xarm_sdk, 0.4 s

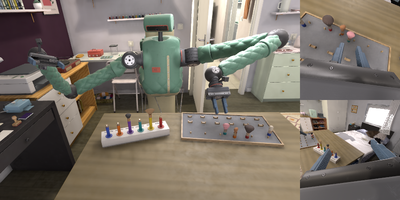R 665 -549 351, 74 67 -7, 64 -67 37, 110. L 722 257 94, 77 2 -63, 2 -100 0, 33. Base. Camera 1467 -62 555, -89 -3 -46, -1 100 -5
right.set_servo_cartesian([665.3, -548.5, 351.0, 100.8, -67.9, 122.1])
right.set_gripper_position(850)
left.set_servo_cartesian([722.0, 257.3, 94.0, 180.0, -50.6, 1.5])
left.set_gripper_position(257)
base.move(0.0, 0.0, 0.0)

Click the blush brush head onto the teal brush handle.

right.set_servo_cartesian([664.9, -548.4, 351.2, 100.7, -68.0, 122.2])
left.set_servo_cartesian([735.6, 258.1, 77.1, 179.9, -50.6, 1.4])
base.move(0.0, 0.1, 0.0)
